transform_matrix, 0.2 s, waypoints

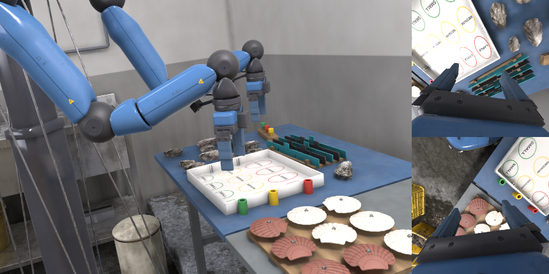R 522 -33 200, 0 0 -100, 0 100 0, 94. L 479 423 199, 0 0 -100, 0 100 0, 94. Base. Camera 806 -863 501, -37 89 -26, 93 35 -13
right matrix: -1.000 0.000 -0.001 0.522 0.000 1.000 0.001 -0.033 0.001 0.001 -1.000 0.200; gripper: 0.094
left matrix: -1.000 0.000 0.002 0.479 0.000 1.000 0.003 0.423 -0.002 0.003 -1.000 0.199; gripper: 0.094
base: 0.000 0.000 0.000

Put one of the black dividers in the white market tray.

right matrix: -1.000 0.000 0.000 0.521 0.000 1.000 0.000 -0.032 0.000 0.000 -1.000 0.201
left matrix: -1.000 0.000 0.003 0.478 0.000 1.000 0.002 0.424 -0.003 0.002 -1.000 0.199
base: 0.022 -0.005 -0.025
